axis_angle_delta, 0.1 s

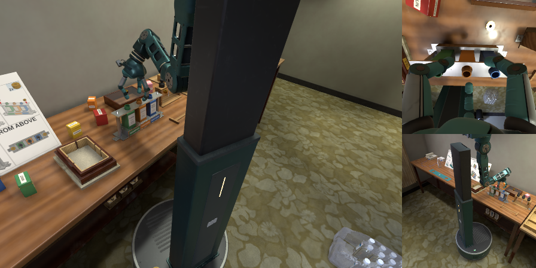R 383 62 154, -2 -1 -100, -10 -99 1, 68, tips 0 -41 152, 37 21 152, -37 21 152. Base. Camera -463 367 634, 61 -51 -61, -57 -82 12

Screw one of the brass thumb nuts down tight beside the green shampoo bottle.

position: 3.5 -0.3 1.2; rotation: -0.10 0.25 -0.96 0.5; gripper: 4.7; thumb: 0.0 1.2 0.0; index: -1.0 -0.6 0.0; middle: 1.0 -0.6 0.0
base: 0.0 0.0 0.0
